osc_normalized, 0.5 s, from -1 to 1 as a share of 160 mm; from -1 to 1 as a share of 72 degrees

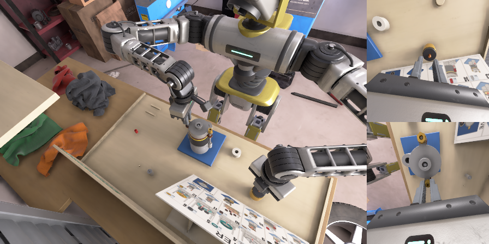R 348 -78 1038, 0 0 -100, 99 17 0, 12. L 403 234 957, 0 0 -100, 40 92 0, 25. Base. Camera 628 167 1586, -40 -38 -83, -55 83 -11

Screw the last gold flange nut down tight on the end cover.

[0.000, 0.000, 0.000, 0.000, 0.000, -0.002, 0.51, 0.000, 0.000, 0.000, 0.000, 0.000, 0.000, 0.54, 0.000, 0.000, 0.000]
